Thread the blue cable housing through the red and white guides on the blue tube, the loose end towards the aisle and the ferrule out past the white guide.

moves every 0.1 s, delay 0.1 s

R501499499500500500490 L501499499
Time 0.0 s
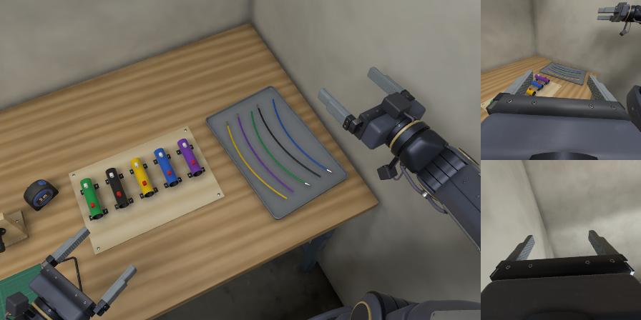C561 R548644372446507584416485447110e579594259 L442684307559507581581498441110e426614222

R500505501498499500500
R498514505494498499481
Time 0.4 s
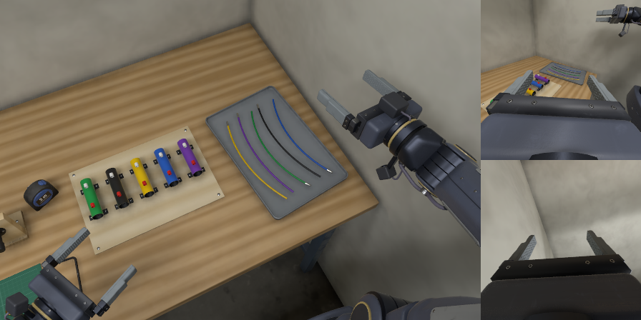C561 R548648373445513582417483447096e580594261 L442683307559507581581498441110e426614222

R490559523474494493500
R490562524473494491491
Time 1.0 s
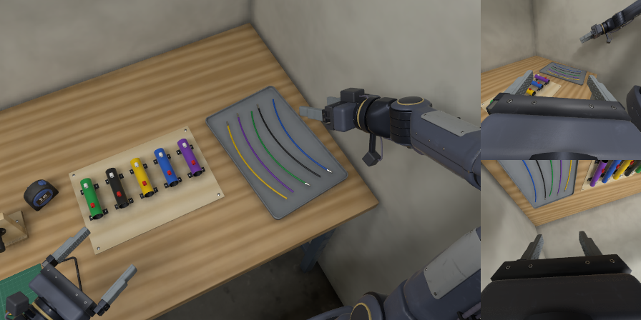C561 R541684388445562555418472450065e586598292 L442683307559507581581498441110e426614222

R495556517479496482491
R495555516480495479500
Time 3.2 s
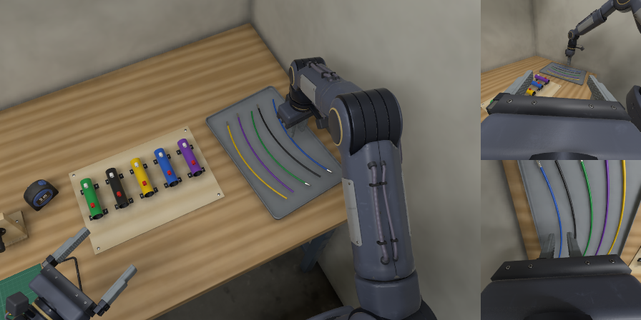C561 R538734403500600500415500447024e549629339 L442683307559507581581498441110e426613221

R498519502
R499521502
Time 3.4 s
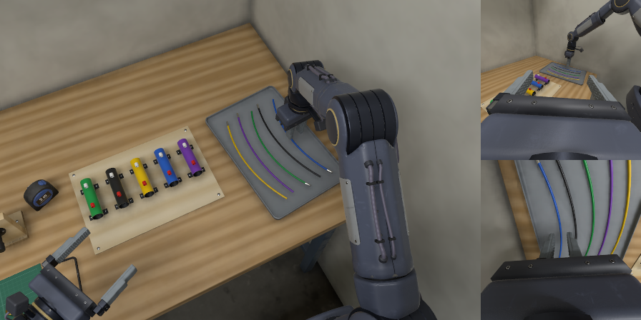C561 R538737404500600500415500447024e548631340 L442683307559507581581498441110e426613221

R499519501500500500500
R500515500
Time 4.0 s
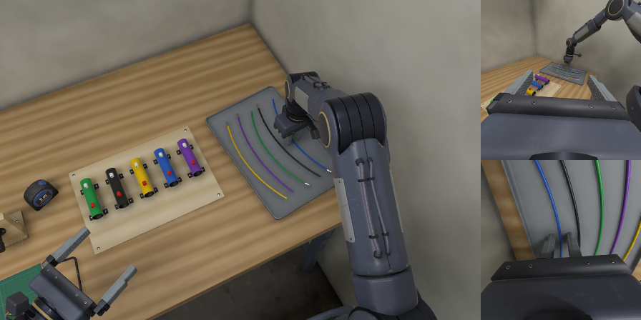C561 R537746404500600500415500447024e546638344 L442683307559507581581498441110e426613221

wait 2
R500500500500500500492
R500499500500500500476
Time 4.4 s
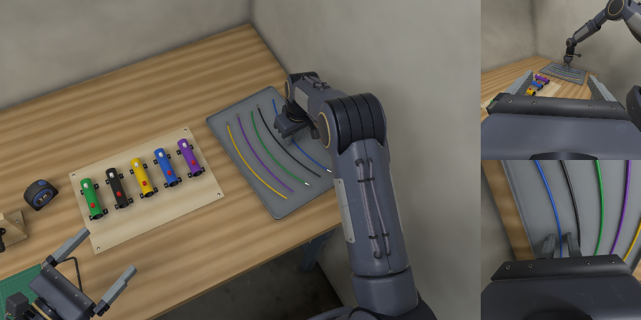C561 R537746404500600500415500447024e546638344 L442683307559507581581498441110e426614221

hold
hold
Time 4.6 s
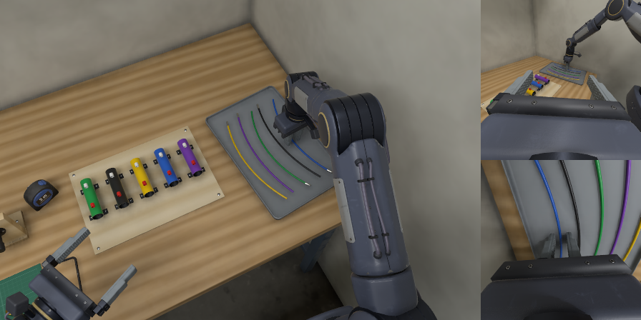C561 R537746405500600500415500447014e546638344 L442684307559507581581498441110e426614221

hold
hold
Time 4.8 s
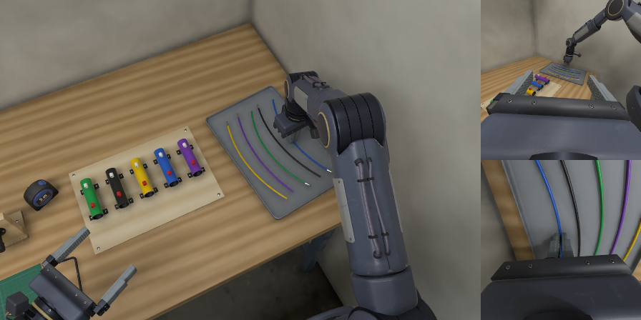C561 R537746405500600500415500447004e546638344 L442683307559507581581498441110e426614221

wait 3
R500498498
hold
hold
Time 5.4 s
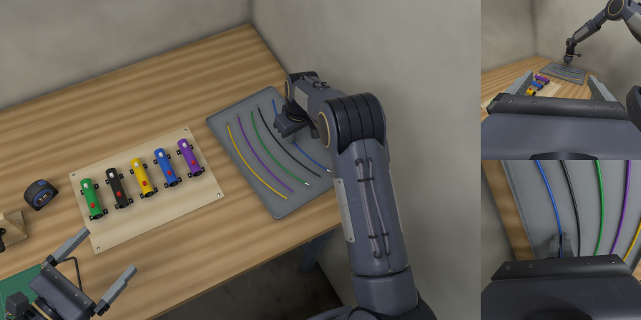C561 R537746404500600500415500447004e546638344 L442683307559507581581498441110e426613221

hold
R501491499501500499500
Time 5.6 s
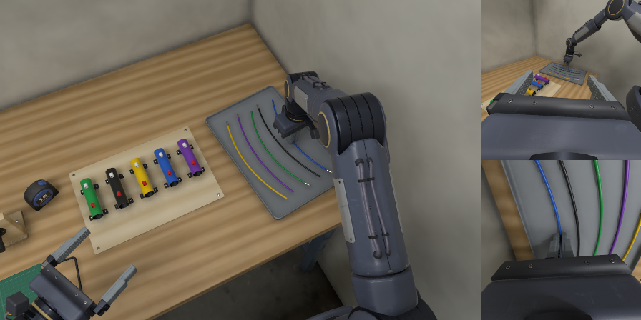C561 R537746404500600500415500447004e546638344 L442683307559507581581498441110e426613221

R501481499502500497500
R500466499504500494500
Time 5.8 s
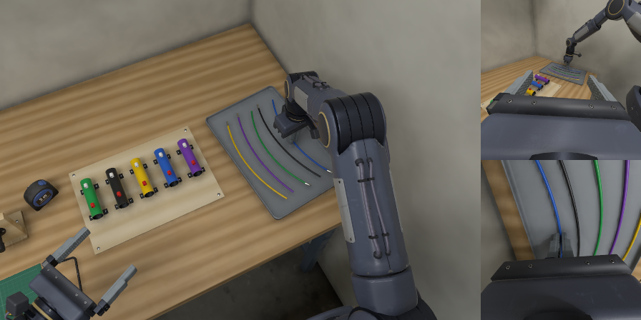C561 R537745404501600500415501447004e546637343 L442683307559507581581498441110e426613221

R499455498506499491500e490472480
R496450495508494489500e485468473
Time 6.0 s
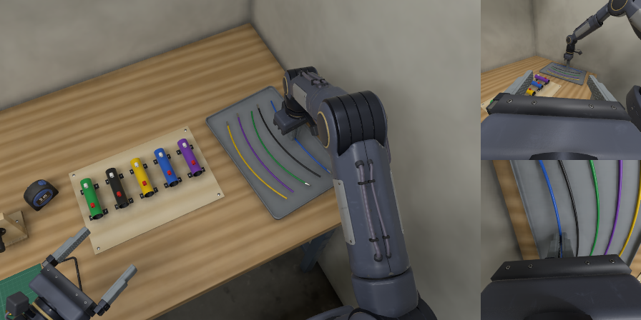C561 R537739404504600503415505447004e544632341 L442683307559507581581498441110e426613221

R492455491510489487500e472469466
R486472486512482486500e459476461
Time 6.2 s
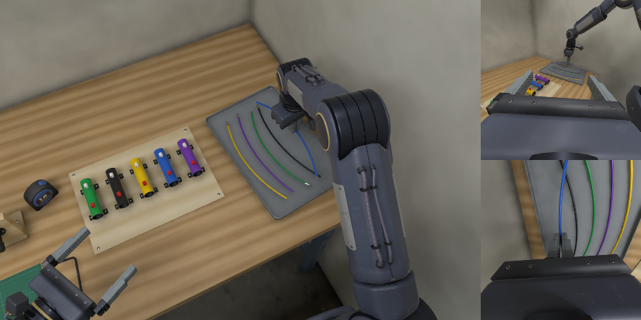C561 R537728404512599509418515445004e542625335 L442683307559507581581498441110e426613221

R481487482513477486500e452484459
R480497480512475487500e453492459 L500500499
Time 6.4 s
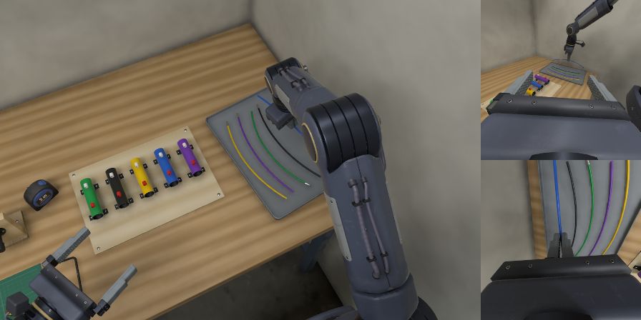C561 R534722401519596520427528437004e534619327 L442683307559507581581498441110e426613221

R478498479512474488500e455496458
R476500477512473489500e457500456
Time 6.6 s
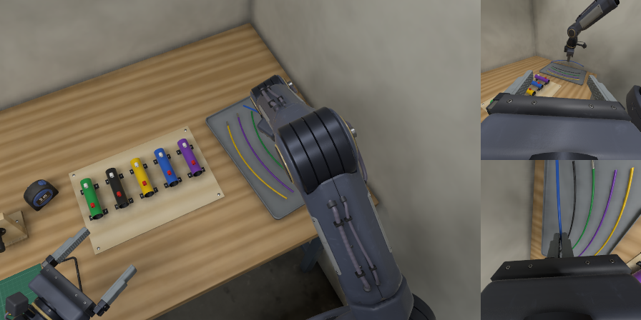C561 R529721397524592532442540428004e524617318 L442684307559507581581498441110e426614221

R474500476512472491500
R472501475511472494500
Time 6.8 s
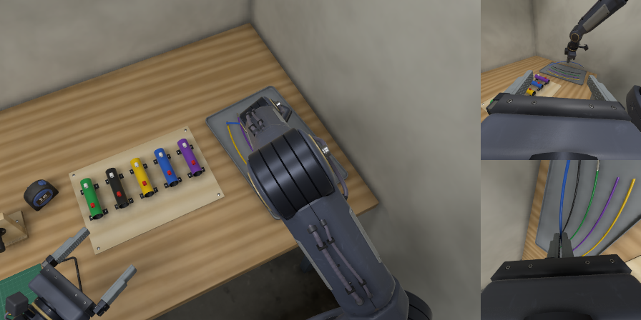C561 R524721392523586545461550423004e515617309 L442684307559507581581498441110e426614221

R470501473510471496500
R468502471509470497500
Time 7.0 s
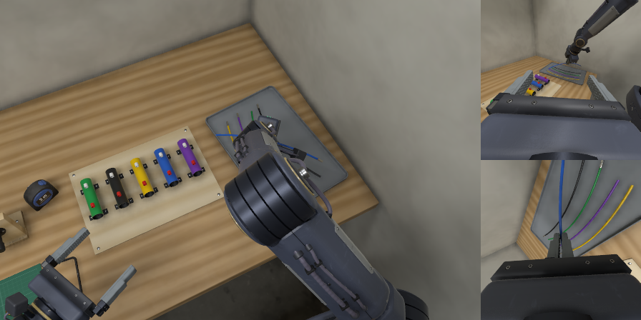C561 R518721387517581556480558421004e510617300 L441684307559507581581498441110e426614221

R466502469509470498500
R465503468508470499500
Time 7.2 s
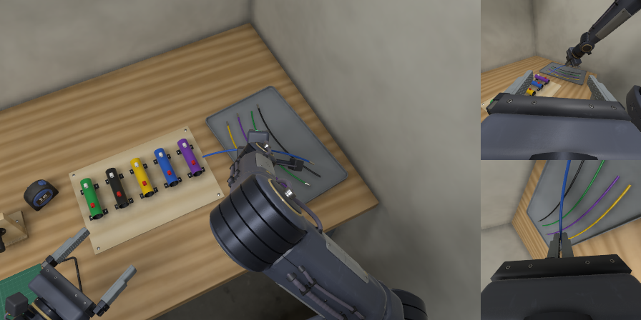C561 R511721381506577564499564423004e506617293 L441684307559507581581498441110e426614221

R462504466507469500500e486508474
R461505465505469500500e488508478
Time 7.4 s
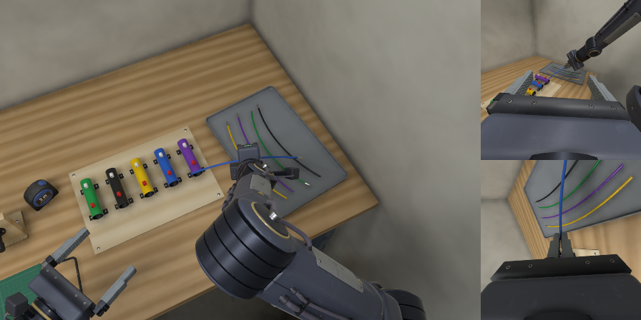C561 R503722374492573568516568429004e502618286 L441684307559507581581498441110e426614221

R459505462504468501500e490508482
R458505461504468501500
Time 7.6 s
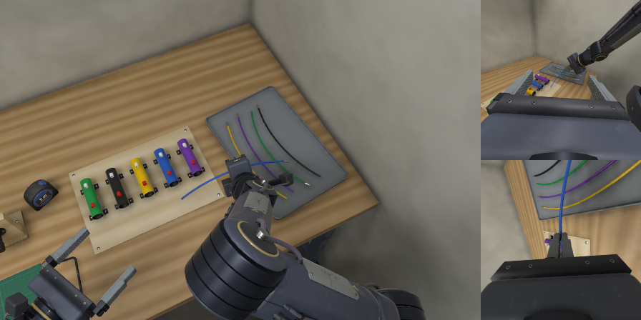C561 R495723367478570568531571437004e499620280 L441684307559507581581498441110e426614221

R457506461504469501500
R455507460503469500500e494507491
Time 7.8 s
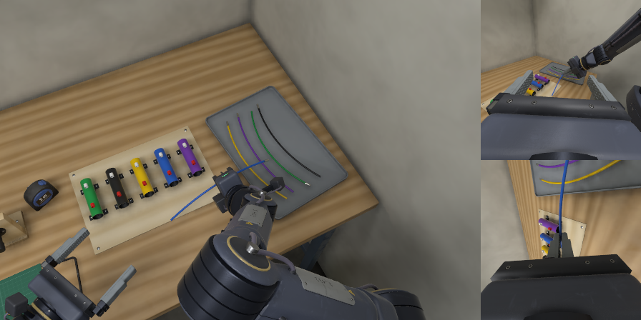C561 R486724359462568563544573448004e498622277 L441684307559507581581498441110e426614222

R456507459501470500500e495506493
R457508460501471500500e495506496
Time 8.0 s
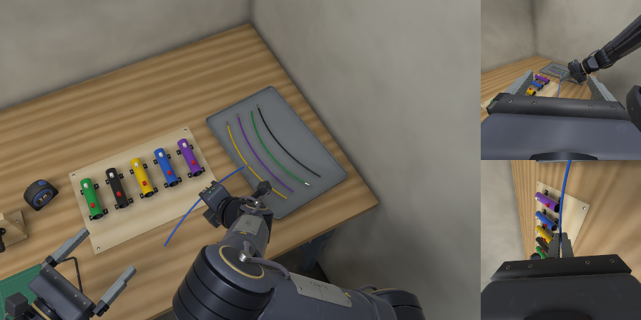C561 R477726351449566555555574461004e496623274 L441684307559507581581498441110e426614222

R460508461501471500500e494507499
R475510470503473499500
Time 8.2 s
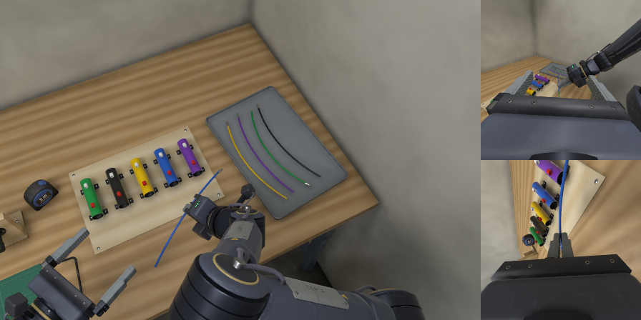C561 R467728342439566543562574474004e495625273 L441684307559507581581498441110e426614221

R490513480504476499500
R504515490505479499500e488520517
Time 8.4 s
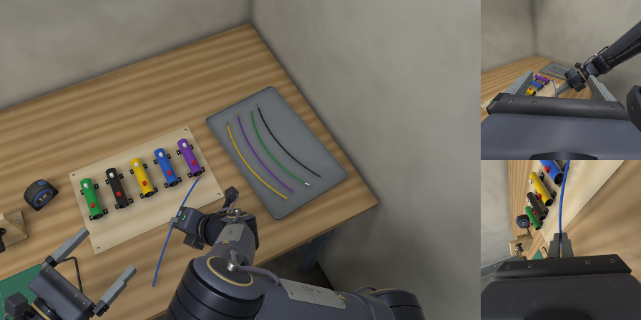C561 R461730335432566532566574489004e493626273 L441684307559507581581498441110e426613222

R512515497505482499500e488522519
R516513500505486500500
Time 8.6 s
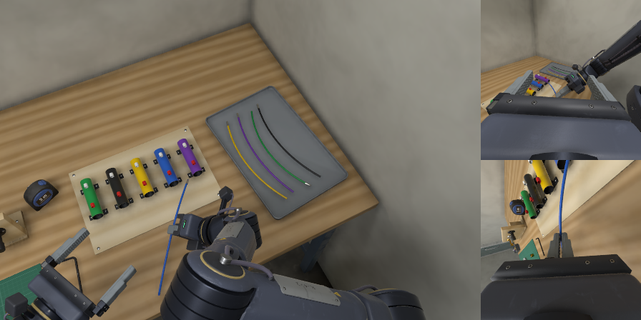C561 R461733333428566523568574502004e491630276 L441684307559507581581498441110e426614222

R514510501504490500500
R510507501503493500500
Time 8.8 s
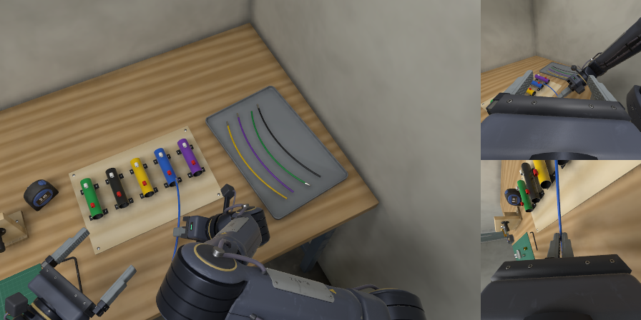C561 R464736333426565517567573512004e489635280 L441684307559507581581498441110e426614222

R506504500502495500500
R504501500
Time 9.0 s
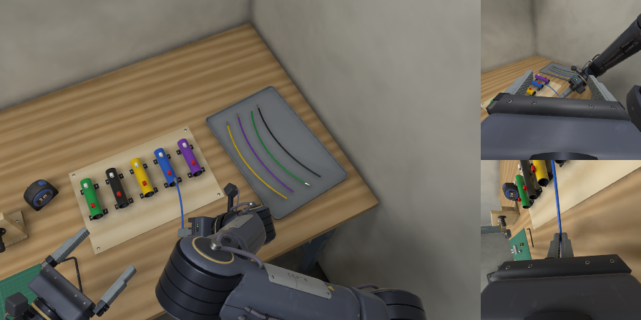C561 R466738333425565515567573518004e488637283 L441684307559507581581498441110e426613222

hold
hold
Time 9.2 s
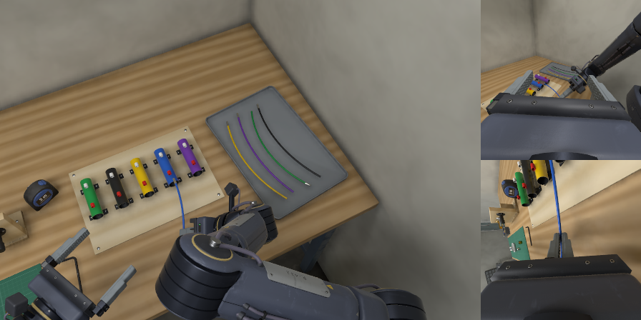C561 R466738333425565514566573520004e488638284 L441684307559507581581498441110e426613222

hold
hold
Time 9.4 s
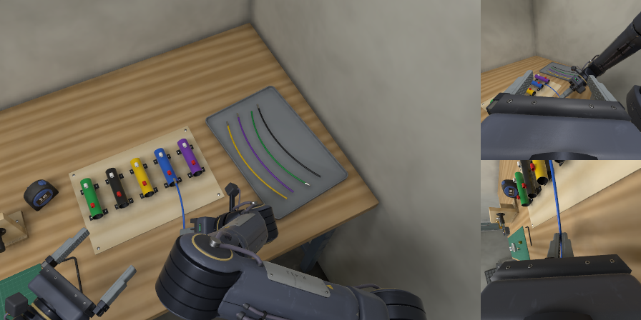C561 R467738333425565514566572519004e488638284 L441684307559507581581498441110e426613222

hold
R501499501
hold
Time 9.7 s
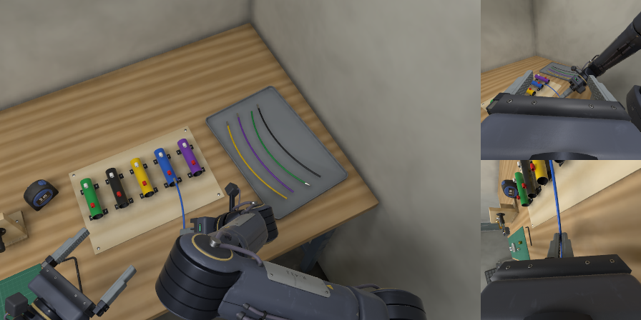C561 R467738333425565514566572519004e488638284 L441684307559507581581498441110e426614222

hold
hold
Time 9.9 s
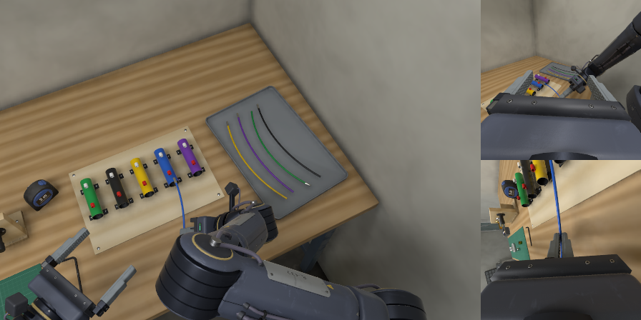C561 R467738333425565514566572519004e488638284 L441684307559507581581498441110e426614222

R498501501499500500500
R496503503498500500500
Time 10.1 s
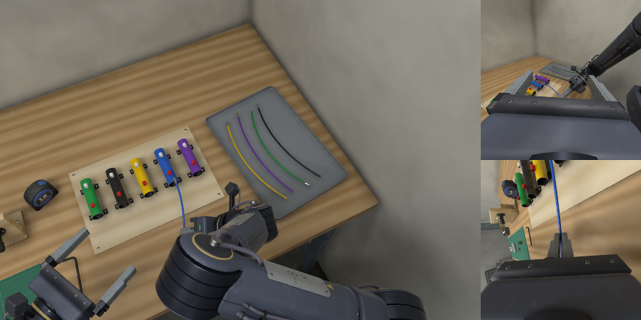C561 R467738333425565514566572519004e488638284 L441684307559507581581498441110e426614222

R495504504497500500500
R497504503496500500500
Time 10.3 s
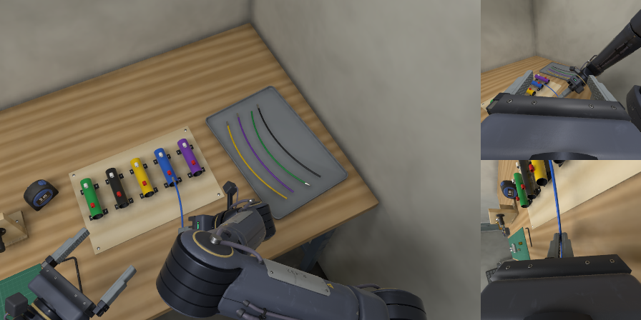C561 R465739334425565512566573518004e488638285 L441684307559507581581498441110e426614222

R498503502496500500500
Re500503503
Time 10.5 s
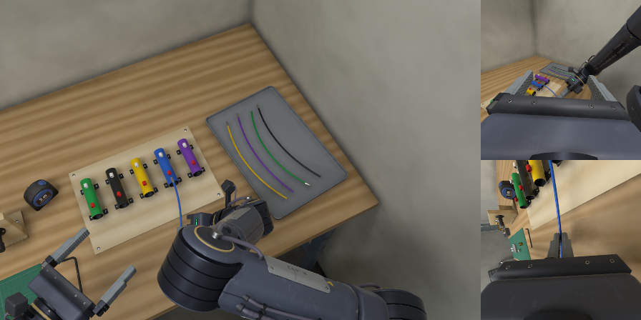C561 R464740335425566510566573516004e488638287 L441684307559507581581498441110e426614222

R501500501
hold
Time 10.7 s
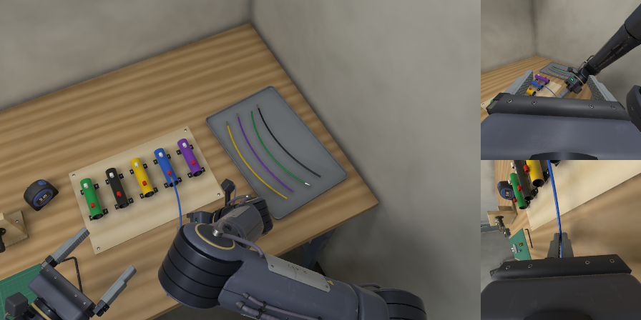C561 R464740335425566510566573515004e488639288 L441684307559507581581498441110e426614222

hold
R500499502
R499499504
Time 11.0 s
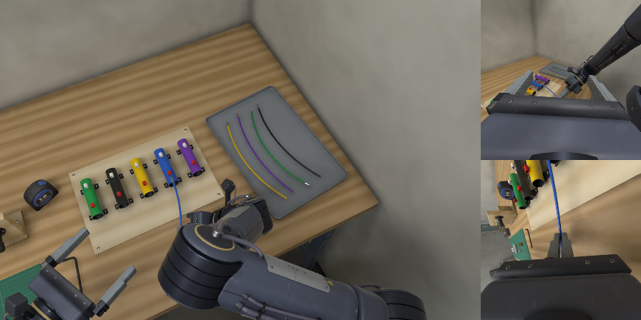C561 R464740335425566510566573515004e488639287 L441684307559507581581498441110e426614221

R498499505
R498499506
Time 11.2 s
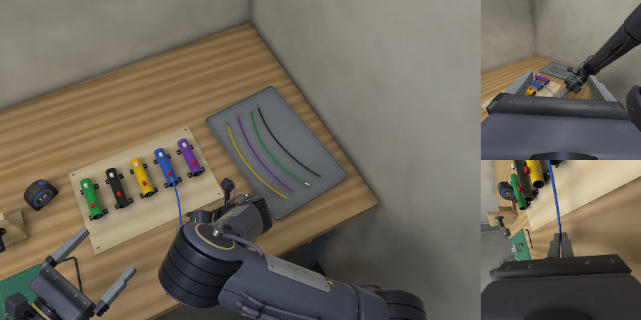C561 R464740336425566510566573515004e488639288 L441684307559507581581498441110e426614221

R498498507
R498497509501499500500e499502502
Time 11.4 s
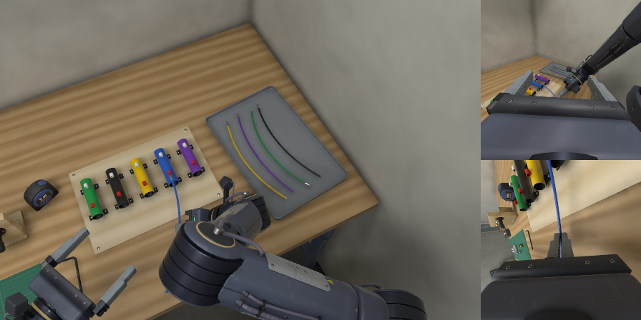C561 R463740337425566510566573515004e488639289 L441684307559507581581498441110e426614221

R498496511502498500500
R497496513501498500500
